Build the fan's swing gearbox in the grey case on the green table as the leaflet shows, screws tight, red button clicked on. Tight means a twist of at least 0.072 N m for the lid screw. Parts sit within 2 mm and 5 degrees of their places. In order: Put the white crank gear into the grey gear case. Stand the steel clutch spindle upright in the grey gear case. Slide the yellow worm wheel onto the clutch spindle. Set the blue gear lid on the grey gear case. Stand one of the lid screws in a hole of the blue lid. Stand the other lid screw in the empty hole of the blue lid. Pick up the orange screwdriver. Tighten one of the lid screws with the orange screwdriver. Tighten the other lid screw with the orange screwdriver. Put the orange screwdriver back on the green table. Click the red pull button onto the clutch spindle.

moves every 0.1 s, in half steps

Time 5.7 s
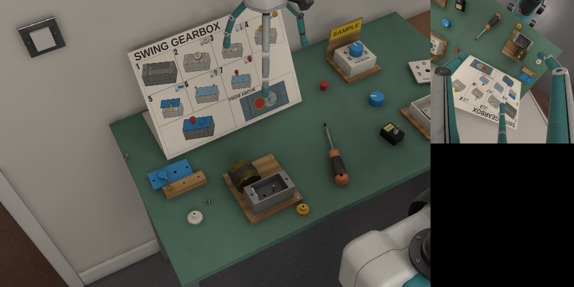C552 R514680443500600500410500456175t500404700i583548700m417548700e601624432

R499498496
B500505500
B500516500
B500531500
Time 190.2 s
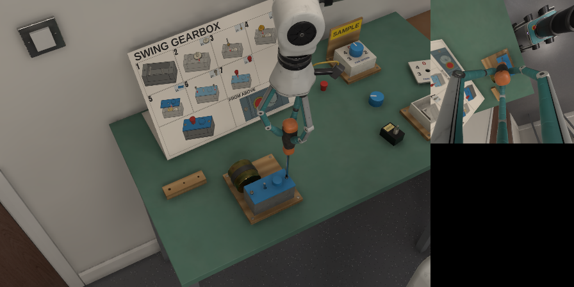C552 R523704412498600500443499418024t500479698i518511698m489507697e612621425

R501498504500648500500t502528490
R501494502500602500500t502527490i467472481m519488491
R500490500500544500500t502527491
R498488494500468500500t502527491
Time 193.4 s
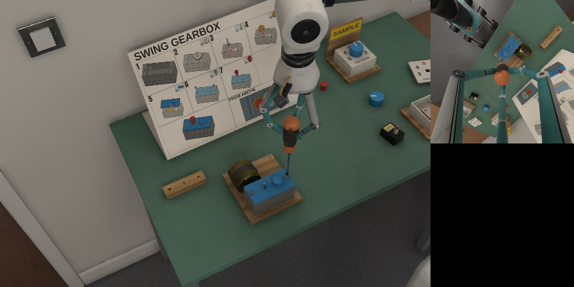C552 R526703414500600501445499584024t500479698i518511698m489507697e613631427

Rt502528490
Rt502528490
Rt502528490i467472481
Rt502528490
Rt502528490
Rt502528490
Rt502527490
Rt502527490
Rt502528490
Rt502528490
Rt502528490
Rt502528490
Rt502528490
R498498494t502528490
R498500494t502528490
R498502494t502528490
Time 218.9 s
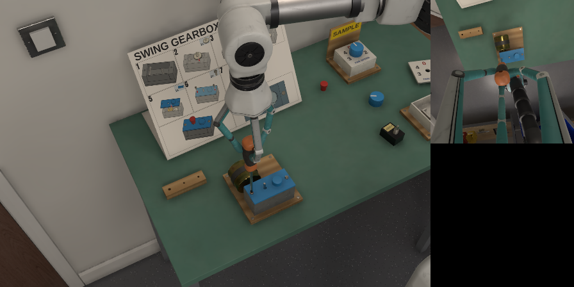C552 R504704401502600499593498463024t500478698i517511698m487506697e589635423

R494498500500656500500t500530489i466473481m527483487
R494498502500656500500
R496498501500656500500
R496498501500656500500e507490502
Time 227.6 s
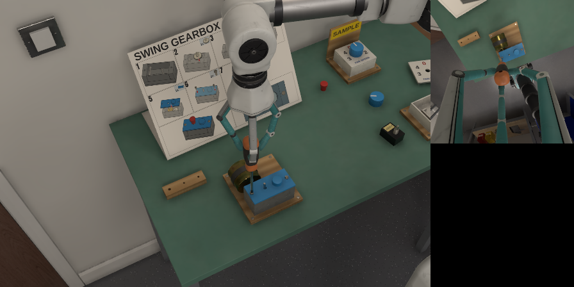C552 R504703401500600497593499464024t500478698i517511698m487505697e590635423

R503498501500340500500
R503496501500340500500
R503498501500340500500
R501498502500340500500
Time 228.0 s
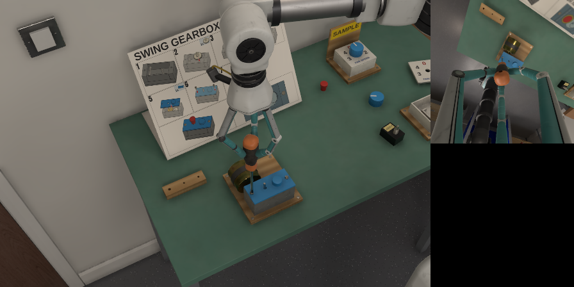C552 R505703402502600498587499550024t500478698i517511698m487505697e589636423

R499498503500340500500i470474483m523485490
R499498503500340500500
R496498501500340500500
R496498501500340500500
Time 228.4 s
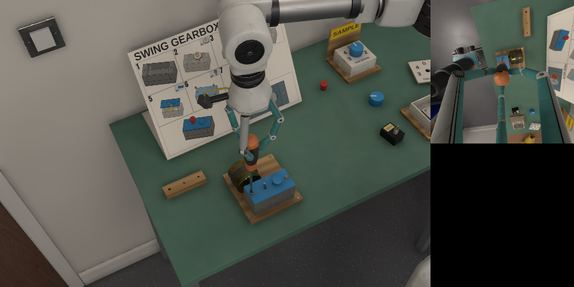C552 R505703403503600500517499599024t500478698i517511698m487505698e589637423

R494498500500338500500
R494498500502346499500
R496498500502388499500
R497498497500436500500
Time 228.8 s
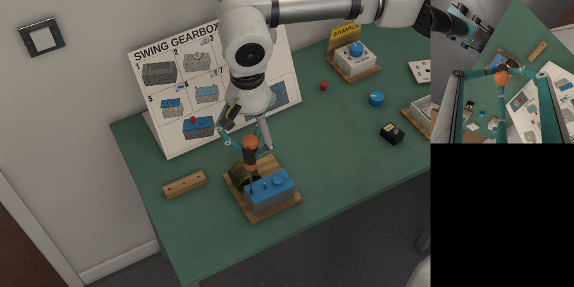C552 R504703403502600503444499583024t500478698i517511698m487505698e588637423

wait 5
Ri471474484m522485490
hold
hold
R501494497
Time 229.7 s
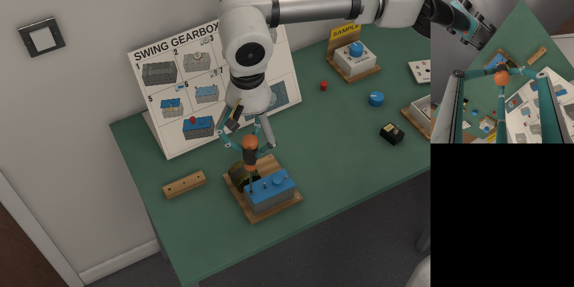C552 R504703403501600502439499579024t500478698i517511698m487505698e589637423

R502494499
R502496499
R501500497
R499504496
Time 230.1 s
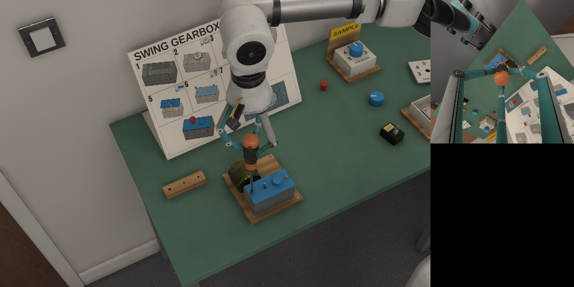C552 R504703403501600502439499579024t500478698i517511698m487505698e589637423

R499506496500502500500
R499504496500518500500
R501500497502542499500
R502498495502582499500
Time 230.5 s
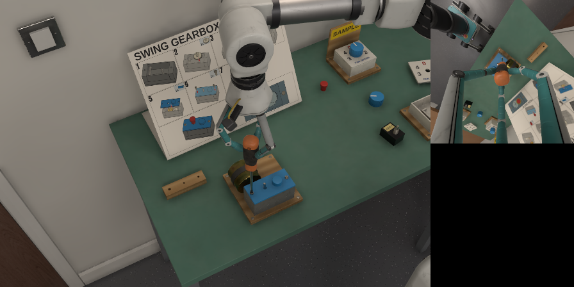C552 R504704403502600502450499586024t500478698i517511698m487505698e589637423

R502498495500616500500e500496500
R502498493500640500500
R502498493500650500500
R503498492500654500500
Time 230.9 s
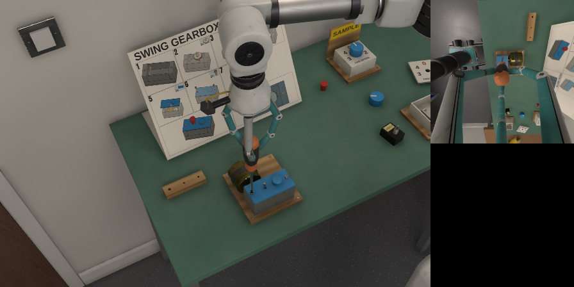C552 R505704403503600500522499598024t500478698i517511698m487505698e589637423

R501498491500656500500
R501498491500656500500
R499498492500656500500
R497498493500656500500
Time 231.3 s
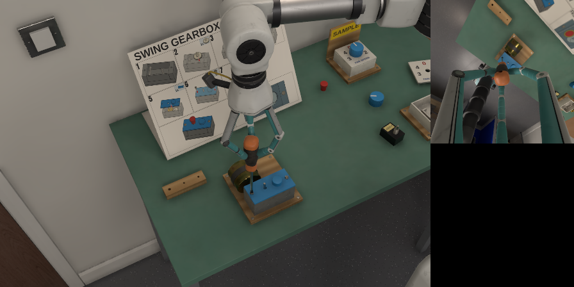C552 R505704402502600498588499547024t500478698i517511698m487505698e590637423

R497498493500656500500e507494502
R495498493500658500500e507490502
R493498494500658500500
R494498496500658500500
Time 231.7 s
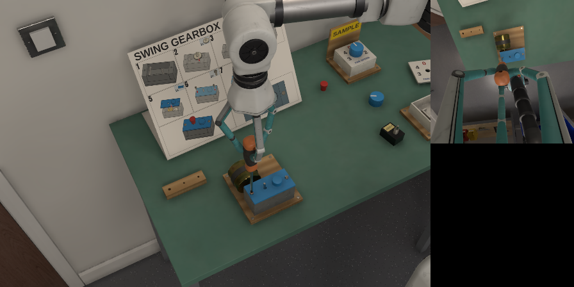C552 R504704401500600497593499463024t500478698i517511698m487505698e591636424

R494498496500656500500
R495498498500656500500
R495498498500656500500
R494498500500656500500
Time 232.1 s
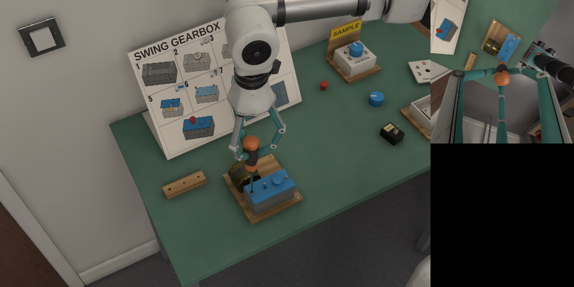C552 R503704401497600498532499405024t500478698i517511698m487505698e591635424

R494498500500658500500
R496498501499658498500
R496498501500656500500
R499498503500656500500
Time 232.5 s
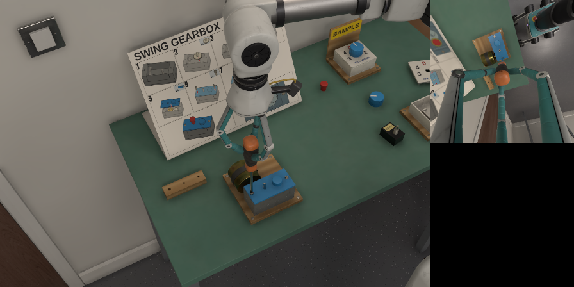C552 R503704402497600501449499414024t500478698i517511698m487505698e591633424

R499498503500648500500
R500492500500604500500
R499488498500544500500
R498488494500468500500
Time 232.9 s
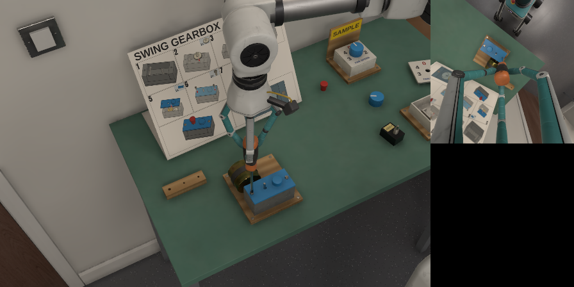C552 R503703403497600502413499450024t500478698i517511698m487505698e591631423

R499490492500406500500
R499494492500366500500
R501496491500348500500
R502498493500344500500
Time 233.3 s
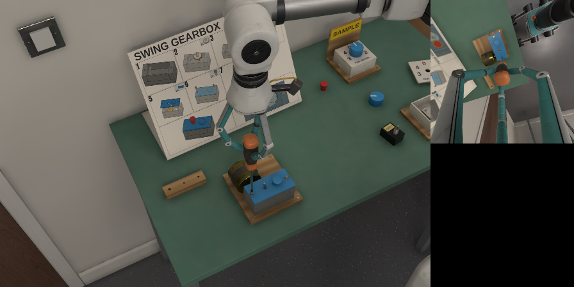C552 R503702402497600500466499406024t500478698i517511698m487505698e591633424

R502498493500342500500
R502498493500340500500
R503498492502340499500
R504498494502340499500
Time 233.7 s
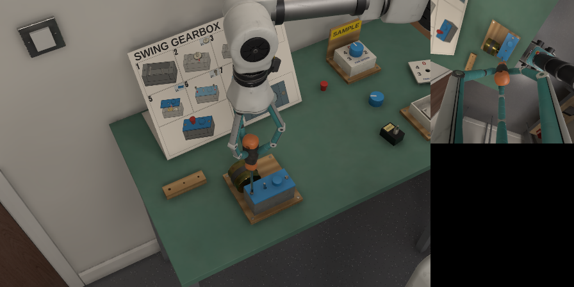C552 R503702401498600497551499414024t500478698i517511698m487505698e591635424

R505498496502340499500
R506498498500340500500
R504498500500340500500
R504498500500340500500
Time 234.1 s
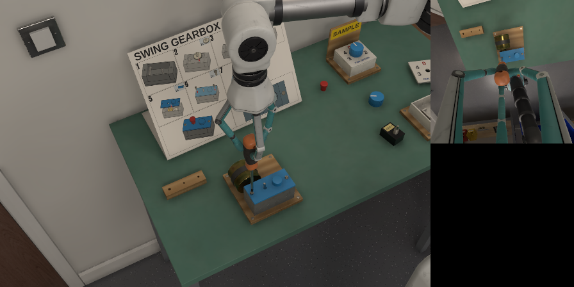C552 R505702401501600497599499484024t500478698i517511698m487505698e590636424

R503498501500340500500
R503498501500338500500
R501498502500338500500
R501498502500340500500
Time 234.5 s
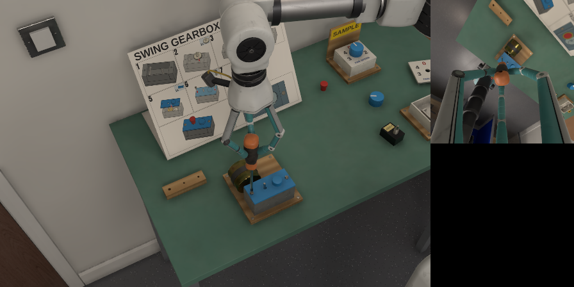C552 R505703402503600499574499567024t500478698i517511698m487505698e589637423

R498498501500340500500
R496498501500340500500
R496498501500340500500
R496498501500340500500
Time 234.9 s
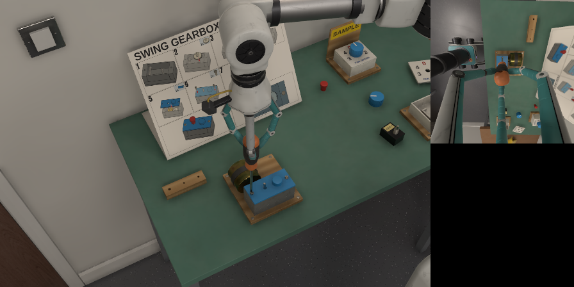C552 R505703403503600501496499600024t500478698i517511698m487505698e589637423

R496496500500348500500
R496496500502388499500
R495496498502436499500
R497498497
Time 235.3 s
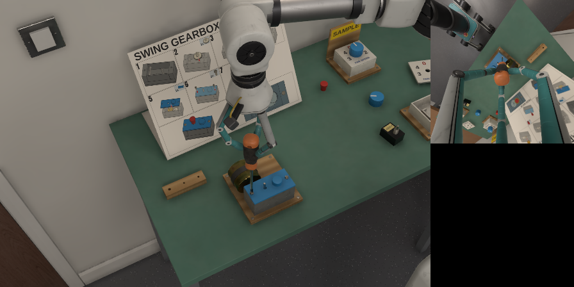C552 R504702403502600503441499581024t500478698i517511698m487505698e589637423

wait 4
R499498496500500500500
hold
hold
R499500496
R499502496
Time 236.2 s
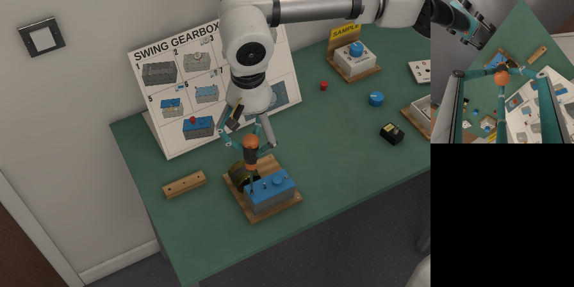C552 R504703403502600503440499580024t500478698i517511698m487505698e589637423

R499504496
R499506496500502500500
R500504496500518500500
R500500496500542500500
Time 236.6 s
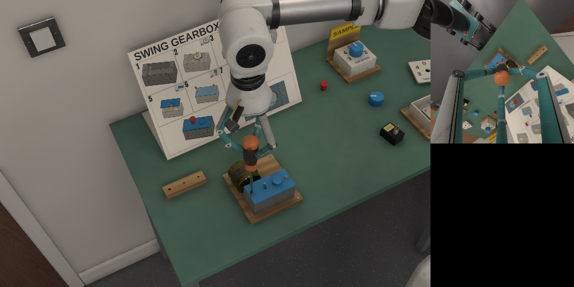C552 R504704403502600503442499581024t500478698i517511698m487505698e589638423

R502498495500580500500
R504498494500616500500
R503498492500640500500
R503498492500650500500e504492500
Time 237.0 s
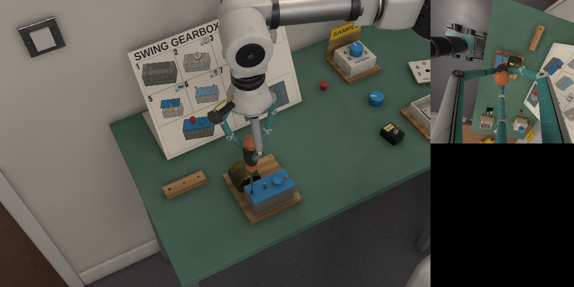C552 R505704403503600501491499600024t500478698i517511698m487505698e589638423

R501498491500654500500
R501498491500656500500
R499498492500656500500
R499498492500656500500
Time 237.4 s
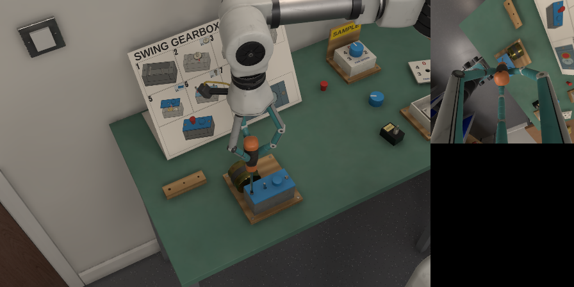C552 R505704402503600499569499572024t500478698i517511698m487505698e589637423

R496498491500656500500
R496498491500656500500
R494498491500656500500
R493498494500656500500
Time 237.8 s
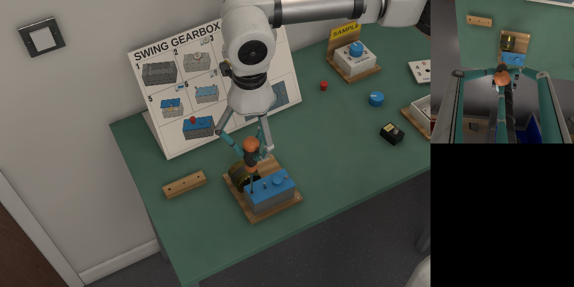C552 R504704401501600497600499494024t500478698i517511698m487505698e590637424

R494498496500656500500
R494498496500656500500
R493498498500656500500
R493498498500656500500
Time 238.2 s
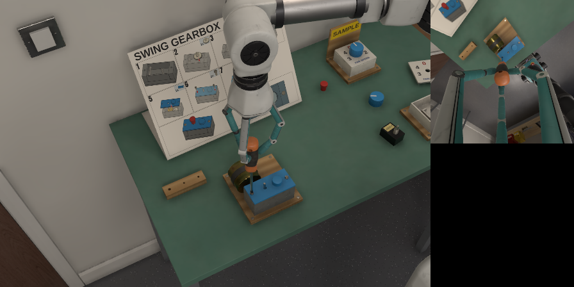C552 R503704401498600497561499421024t500478698i517511698m487505698e591636424

R494498500500656500500
R494498500500656500500
R496498501500656500500
R496498501500656500500
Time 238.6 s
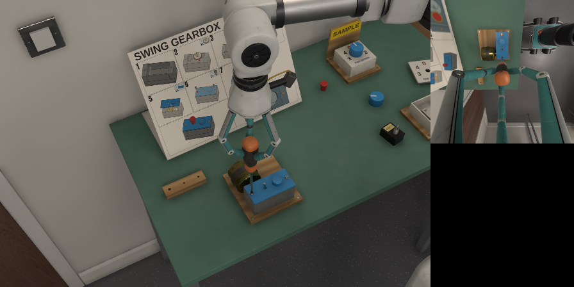C552 R502704401497600500479499402024t500478698i517511698m487505698e591634424

R499500503500656500500
R499498503500648500500
R501494502500604500500
R499488498500544500500
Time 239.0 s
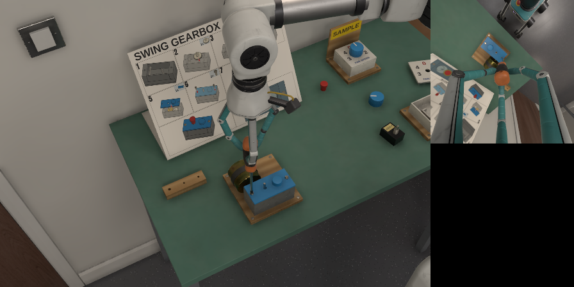C552 R503704402497600502416499446024t500478698i517511698m487505698e590633423

R499488496498468501500
R499490492500406500500
R499494492500366500500
R501496491500348500500
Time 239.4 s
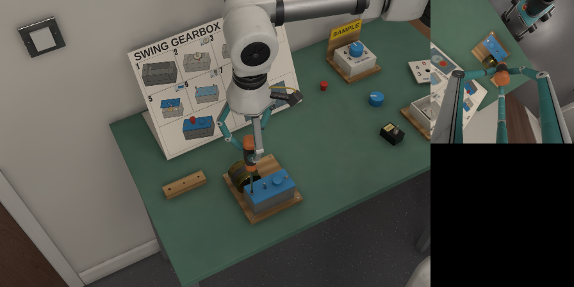C552 R502703402497600501438499421024t500478698i517511698m487505698e591633423

R501498491500344500500
R503498492500342500500
R503498492500340500500
R504498494502340499500e503504501
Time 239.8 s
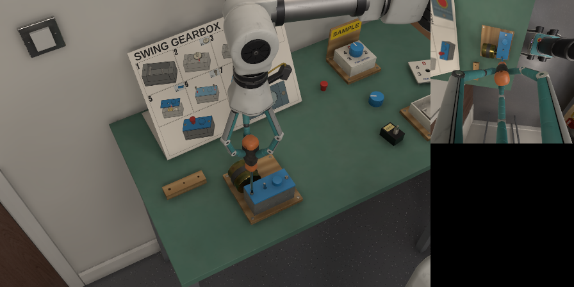C552 R503703401497600498520499402024t500478698i517511698m487505698e591635424

R504498494502340499500
R505498496500340500500
R506498498500340500500
R504498500500340500500i472475485m523485489
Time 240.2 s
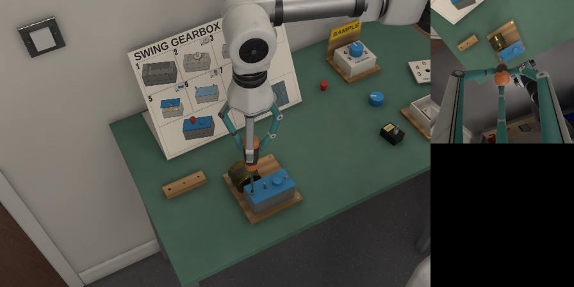C552 R504703401500600497589499454024t500478698i517511698m487505698e590636424

R504498500500340500500
R504498500500340500500
R503498501500340500500
R501498502500340500500
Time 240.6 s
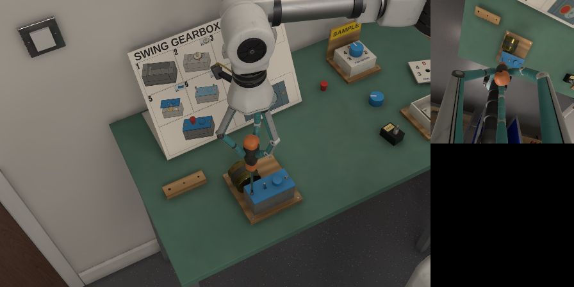C552 R505703401502600498592499539024t500478698i517511698m487505698e590637423

R499498503500338500500
R499498503500338500500
R496498501500340500500
R496498501500340500500
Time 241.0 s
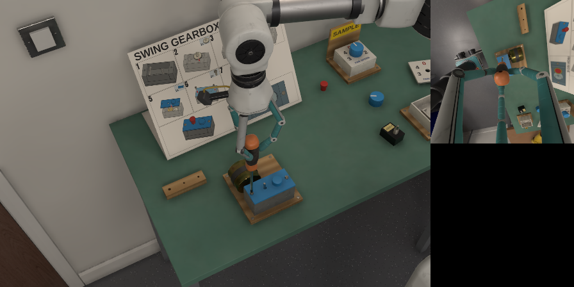C552 R505703402503600500528499596024t500478698i517511698m487505698e589637423

R494498502500340500500
R494496500500348500500
R496496500500388500500
hold
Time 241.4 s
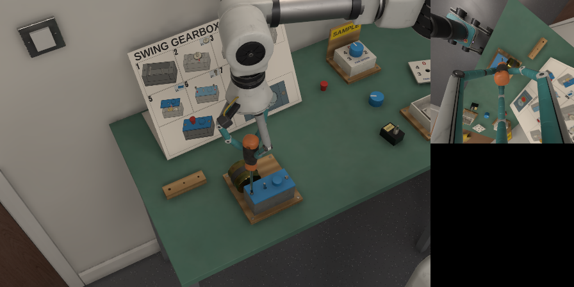C552 R504703403502600502449499586024t500478698i517511698m487505698e589637423

hold
hold
R499498496
R499498496500498500500
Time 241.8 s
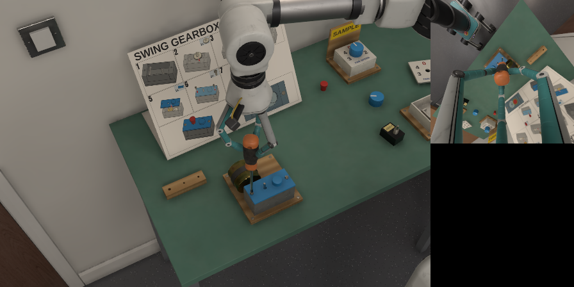C552 R504703403502600502439499580024t500478698i517511698m487505698e589637423

hold
hold
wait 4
R499500498
R497502499
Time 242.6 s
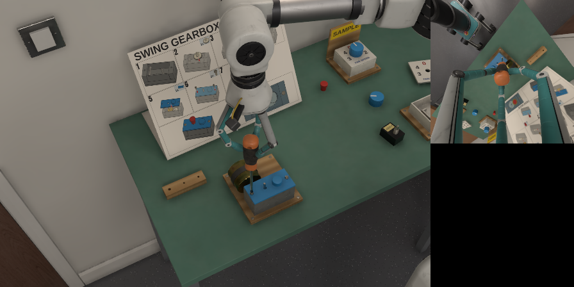C552 R504703403502600502439499579024t500478698i517511698m487505698e589638423

R497504499
R499506498502504499500
R500504496502520499500
R500500496500542500500
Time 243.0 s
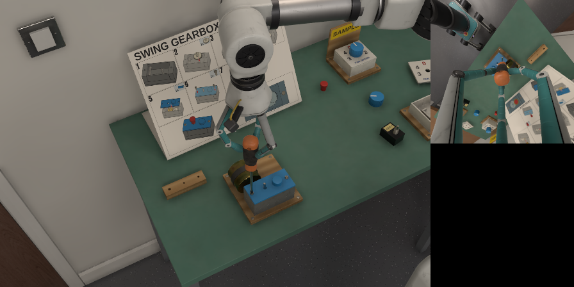C552 R504704403502600503443499582024t500478698i517511698m487505698e589638423

R502498495500582500500
R502498495500618500500
R504498494500642500500
R503498492500652500500
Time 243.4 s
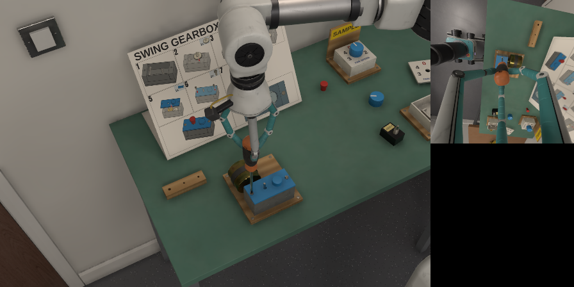C552 R505704403503600501502499600024t500478698i517511698m487505698e589638423

R501498491500656500500e507494502
R501498491500658500500e505498502
R499498492500660500500
R499498492500660500500
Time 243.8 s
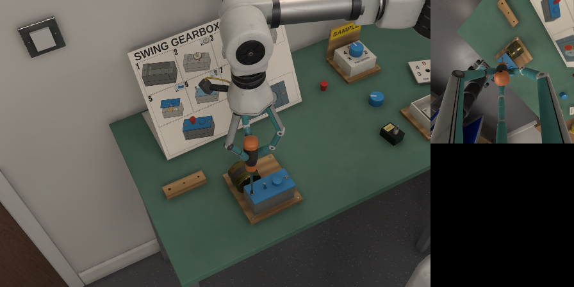C552 R505704402502600498578499562024t500478698i517511698m487505698e589638423

R497498493500660500500
R496498491500660500500
R494498491500660500500
R493498494500660500500
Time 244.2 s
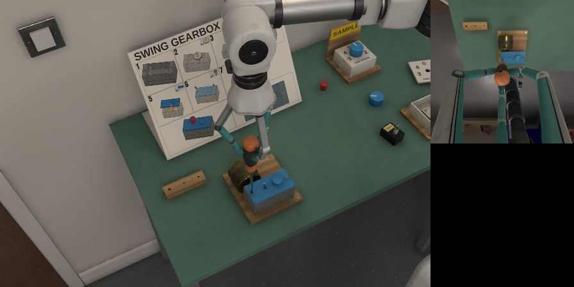C552 R504704401500600497598499479024t500478698i517511698m487505698e590638424

R494498496500660500500
R495498498500660500500e504488500
R495498498500660500500
R493498498500652500500i469476484m521483489
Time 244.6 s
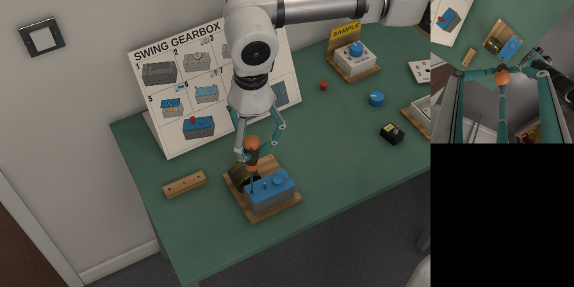C552 R503704401498600498547499412025t500478698i521508699m491507697e591637424

R495498498500610500500t500529489i466478483m519482489
R497498497500564500500i464480483m516480490
Rt500530489i461482483m515479490
Rt501530488i460482482m516478489
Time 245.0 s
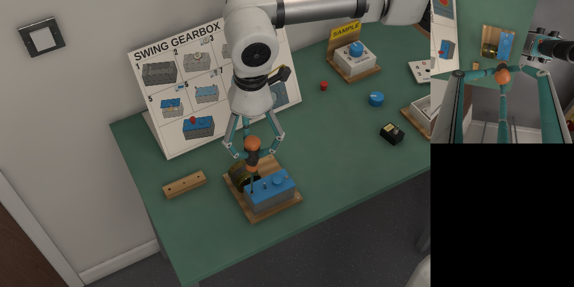C552 R503704401497600499511499401024t500478698i522508699m492507697e591636424

Rt501531488i459482482m517477489
hold
R499496498500500500500t501531488i457481481m518475488
R499496498500488500500
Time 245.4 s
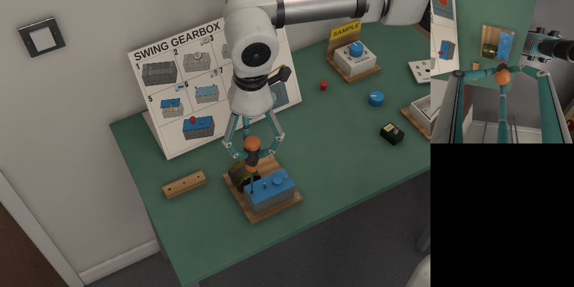C552 R503704401497600499512499401024t500479698i521509699m491507697e591636424

R499498496500472500500t501531488i458482481m518475488
R500498496500462500500
R500496496500460500500t501530488
R500496496500470500500
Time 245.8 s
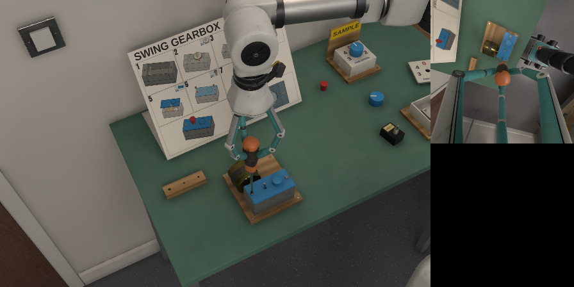C552 R503704401497600498531499405024t500479698i516512698m487505698e591636424

R499494498t501529489i464479482
R499490496t501529489i467478483m523479487
R499484498
R501460497
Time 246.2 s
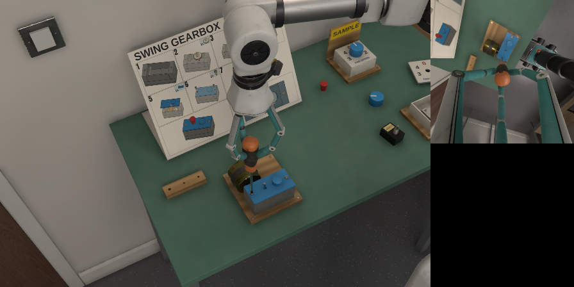C552 R503704401498600498536499407024t500479698i515513698m486505698e591636424

R504436500t501528490i469478484m523480487
R513424506501490502500t501528490i471477485m525482488
R520438514498476501500t501528490i478474487m530486487
R528454521494448502500i481473488m531489487
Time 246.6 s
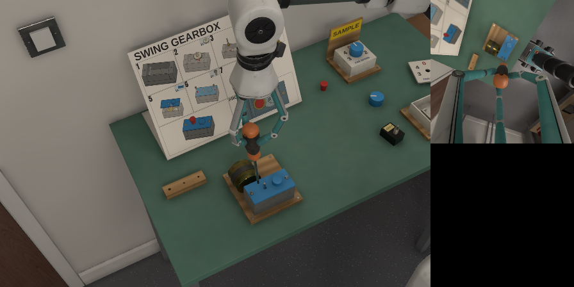C552 R505693403497600497542499409026t500479698i508516697m481501698e593632424

R532466528491422504500i483472488m531490487
R544478536488394503500
R554488545486374501500t500527491i483471488m530490488
R559494552483362500500t500527490i480471487m529489488
